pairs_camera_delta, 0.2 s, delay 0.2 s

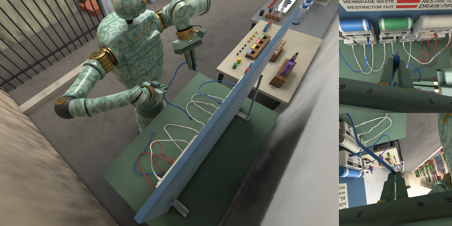R -21 -132 819, 56 -31 77, -78 -52 36, 5. L 101 -210 703, 29 76 58, -83 50 -24, 13. Base. Camera 1859, -6 -51 -86

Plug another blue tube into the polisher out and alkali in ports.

R: position x=+0 y=+0 z=+0 grip=-5 | L: position x=+0 y=+0 z=+0 rotation rx=+0.1 ry=-0.1 rz=+0.0 grip=-13 | base forward=+0 left=+0 turn_left=+0.0
